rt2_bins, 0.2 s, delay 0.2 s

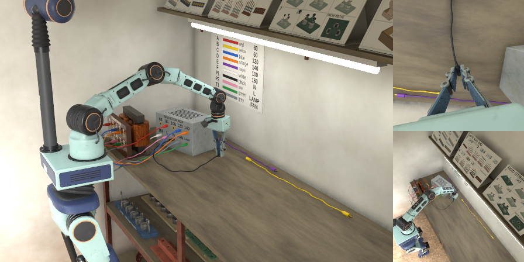R 702 131 55, 9 4 -100, -41 91 0, 12. Base. Camera -509 -1988 966, 43 84 -31, 89 -46 -1

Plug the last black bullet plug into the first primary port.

0 100 125 164 128 128 110 255 128 128 128
